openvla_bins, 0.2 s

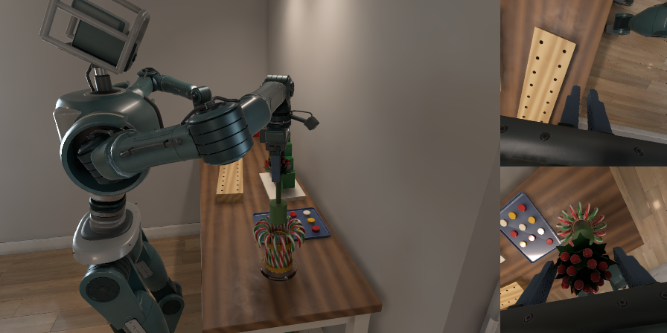R 73 8 841, 4 91 40, -20 40 -89, 83. L -180 -74 1286, 1 92 40, -98 8 -17, 12. Base. Camera 679, -3 -92 -40

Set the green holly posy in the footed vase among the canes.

128 129 129 128 128 128 188 128 128 128 128 128 128 28 128 128 128
